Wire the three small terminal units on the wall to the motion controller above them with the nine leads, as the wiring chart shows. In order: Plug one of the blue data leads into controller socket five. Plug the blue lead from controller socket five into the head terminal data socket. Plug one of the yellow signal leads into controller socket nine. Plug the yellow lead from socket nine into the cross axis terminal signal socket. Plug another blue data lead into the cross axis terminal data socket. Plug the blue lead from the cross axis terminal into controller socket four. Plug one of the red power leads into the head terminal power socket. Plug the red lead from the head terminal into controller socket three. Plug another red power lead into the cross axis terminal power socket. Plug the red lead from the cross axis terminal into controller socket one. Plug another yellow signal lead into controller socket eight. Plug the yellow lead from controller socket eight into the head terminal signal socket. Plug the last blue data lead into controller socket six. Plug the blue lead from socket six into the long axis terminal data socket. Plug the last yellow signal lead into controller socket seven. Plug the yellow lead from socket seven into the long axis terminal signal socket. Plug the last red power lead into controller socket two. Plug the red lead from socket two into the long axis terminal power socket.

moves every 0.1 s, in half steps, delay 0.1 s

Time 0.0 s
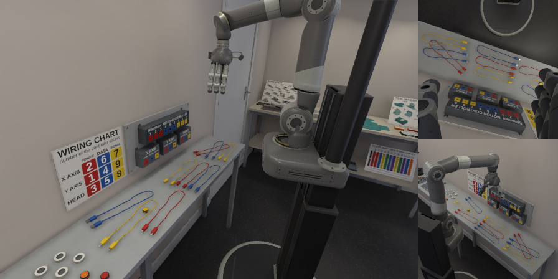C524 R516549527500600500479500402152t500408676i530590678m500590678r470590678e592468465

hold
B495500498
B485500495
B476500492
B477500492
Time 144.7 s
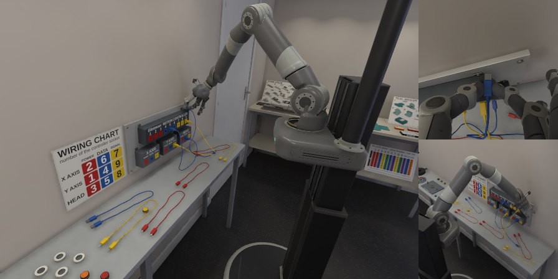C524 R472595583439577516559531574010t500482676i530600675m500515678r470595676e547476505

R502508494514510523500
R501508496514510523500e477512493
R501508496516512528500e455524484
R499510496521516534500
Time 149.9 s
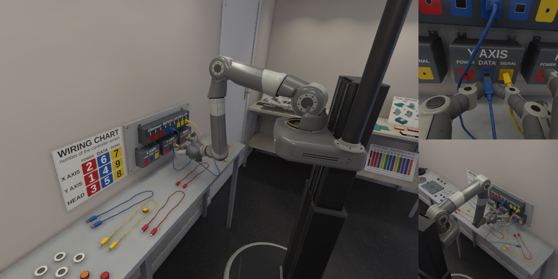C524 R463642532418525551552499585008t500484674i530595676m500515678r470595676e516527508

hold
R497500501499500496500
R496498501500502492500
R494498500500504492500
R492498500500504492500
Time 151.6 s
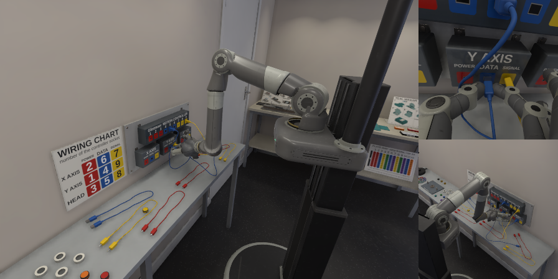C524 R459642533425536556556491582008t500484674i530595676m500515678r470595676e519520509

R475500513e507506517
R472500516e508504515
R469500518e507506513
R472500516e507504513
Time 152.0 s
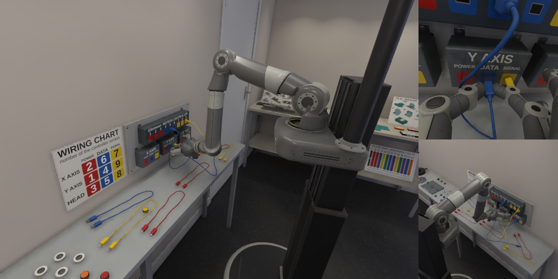C524 R459642533425536556557491582007t500485674i530595676m500515678r470595676e520520511

hold
hold
hold
hold
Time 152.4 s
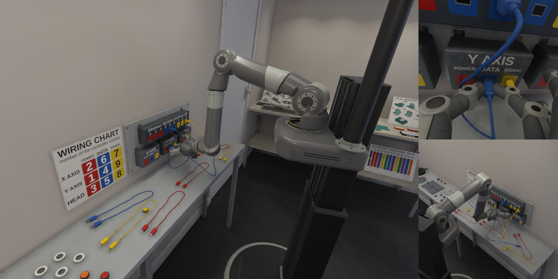C524 R457642534426536557557490581007t500484674i530595676m500515678r470595676e520521511

hold
hold
R469500520e515508526
R464500522501498503500e522516538
R464500522e514516528
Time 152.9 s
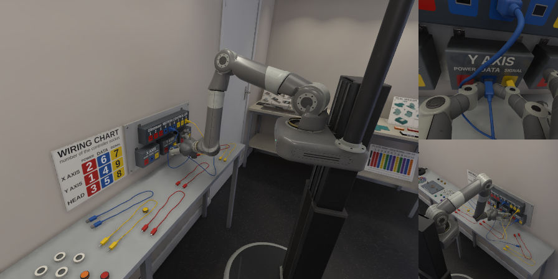C524 R457642534426536557558490581007t500484674i530595676m500515678r470595676e521521513

Re508508515
hold
hold
R476500516
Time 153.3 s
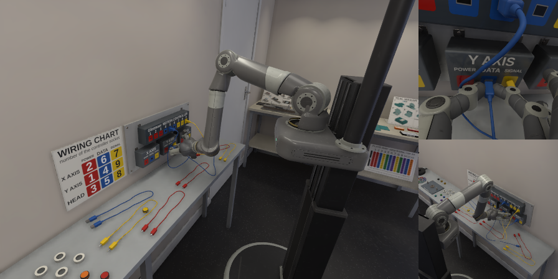C524 R457642534426536557558490581007t500485674i530595676m500515677r470595676e522522516

R486500510
R492500506499498502500
R497500503t500526486m500455472
R499500504t500519491i500507497m500465481r500507496
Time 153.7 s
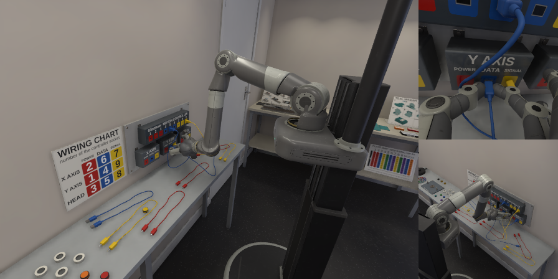C524 R457642534426536557558491581007t500485674i530595676m500515677r470595676e522522515

Rt500505498i500519489m500486494r500517491
Rt500495502i500519488m500503500r500522486
Rt500494502i500516489m500505500r500520486
Rt500494502i500514490m500506501r500513490
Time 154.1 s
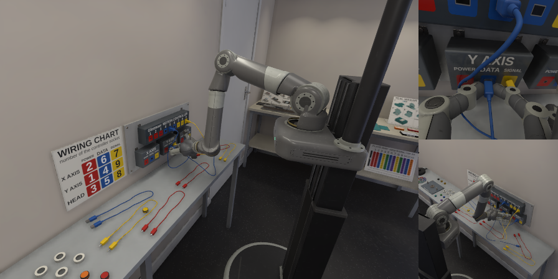C524 R457642534426536557558491581011t500482675i530612666m500516678r470613666e522522516

Rt500495502i500509493r500509493
R504498501495498494500i500507495m500506501r500505496e517488518
R508498500491498489500t500496501m500506501e549486557
R510500501491498489500t500498500e570502585
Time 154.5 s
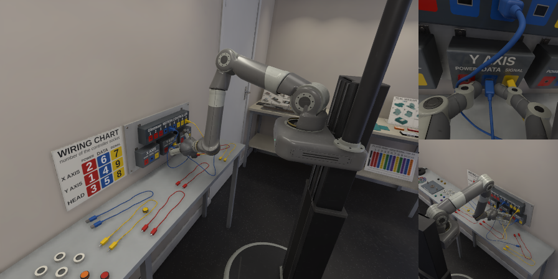C524 R457642533426538556557491582018t500478676i530621660m500519678r470624658e524521517

R513500500491498489500t500501499i500504496e585522596
R509500499493498489500i500503497m500504501e597542599
R508500496492496491500e615570603
R506496500492496493500i500504497m500502501e620582592
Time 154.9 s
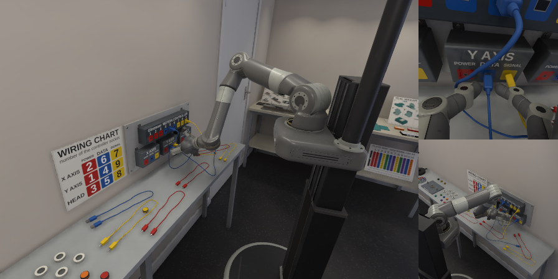C524 R460642532430549553556490583022t500477676i530622659m500522678r470625657e541525536

R505492504m500500501e588564559
R504496501498498499500i500502498m500499500e551536531
R503500499498498499500m500498500
hold
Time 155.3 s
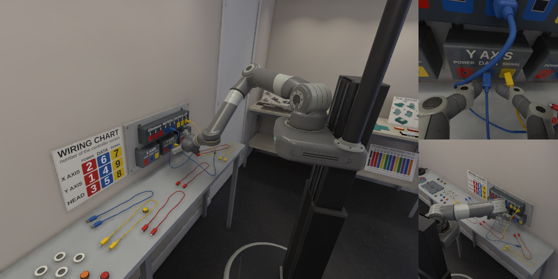C524 R461641533431553550554491583022t500477676i530625657m500522679r470625657e559538549

R502500501
hold
hold
hold
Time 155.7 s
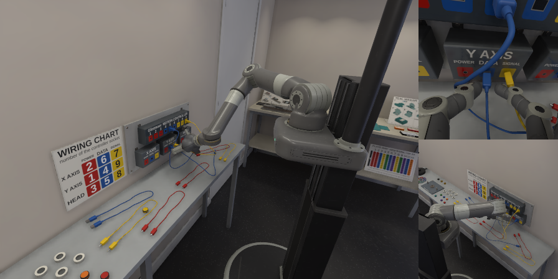C524 R461641532431553549554492584020t500477676i530625657m500520678r470625657e560538549

hold
hold
hold
hold
R505502497501496509500e498498499
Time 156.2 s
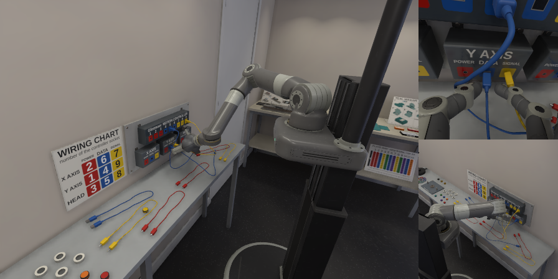C524 R461641532431553549554492584020t500477676i530625657m500520678r470625657e561538549

R509502492503494516500t500504500m500495500e487496494
R504500493503496511500t500505500m500494500e487498494
R501500498m500494499
Rt500505500m500494499
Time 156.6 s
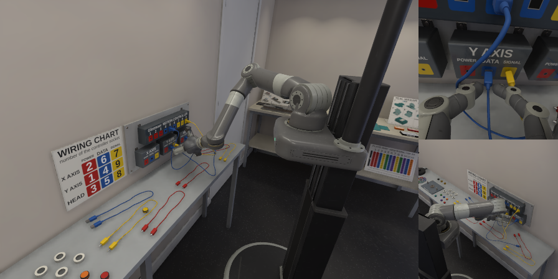C524 R462642531426547548552495585013t500481676i530625657m500516679r470625657e559537549

Rt500505500m500494500
Rt500505500
Rt500501500m500499500
Rt500506498i500497502m500491496r500498502
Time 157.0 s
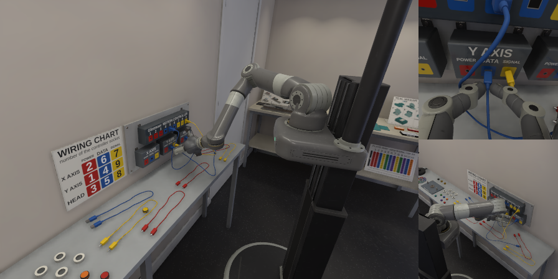C524 R462642531426547548552495585005t500484676i530625657m500512679r470625657e559538549

Rt500506498i500495504r500496504
Ri500495504r500495504
R498500499i500496503m500492497r500497502
R493500502i500497503e491494495
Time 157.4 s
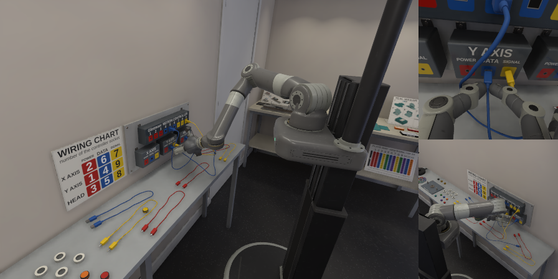C524 R462642531426547548552495585003t500485676i530621660m500511678r470621660e559538549

R488500505e484488491
R483498507e484484491
R480498511e481486488
R477500512e479484487
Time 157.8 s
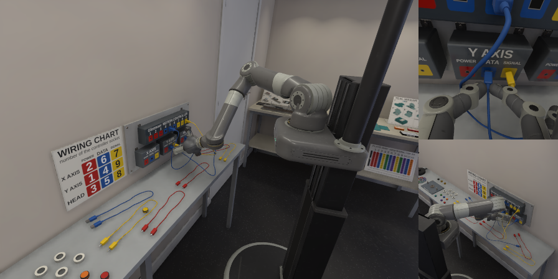C524 R462642532426547548552495585002t500486676i530618663m500511678r470615665e556535547

R475498513e481486488
R471498514e481488488
R466498516e483490488
R466498516e488494492
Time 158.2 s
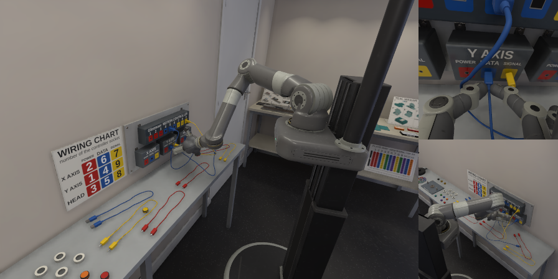C524 R461642532426548548552495585003t500487675i530618663m500513677r470615665e553532545

R467496517501500503500e493498496
hold
hold
R477498512e493496496
